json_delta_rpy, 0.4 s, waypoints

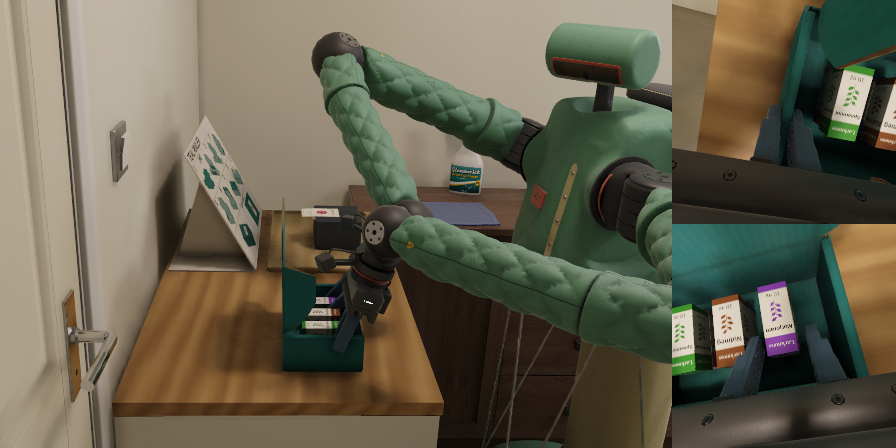R 684 154 54, 63 -13 -77, -21 -98 0, 42. L 714 305 57, 33 -7 -94, -21 -98 0, 9. Camera 1033 1337 647, -27 -90 -33, -96 27 4

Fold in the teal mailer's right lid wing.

{"right": {"position": {"x": -36.5, "y": 0.2, "z": 50.0}, "rotation": {"roll": 0.0, "pitch": -0.1, "yaw": 0.0}}, "left": {"position": {"x": -0.7, "y": -1.4, "z": 0.0}, "rotation": {"roll": -0.7, "pitch": 0.1, "yaw": -0.1}, "grip": 0.05}}
